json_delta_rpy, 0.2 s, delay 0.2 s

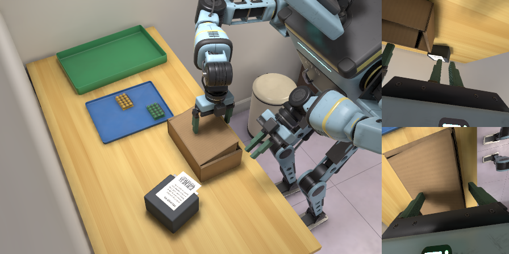R 545 -5 100, 8 1 -100, -100 2 -8, 107. L 510 176 141, 79 2 -61, -4 100 -1, 18. Base. Camera 993 749 1086, -29 -59 -75, -89 46 -1

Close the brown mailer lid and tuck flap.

{"right": {"position": {"x": -1.4, "y": 0.4, "z": -3.5}, "rotation": {"roll": -0.1, "pitch": 0.2, "yaw": 0.0}}}
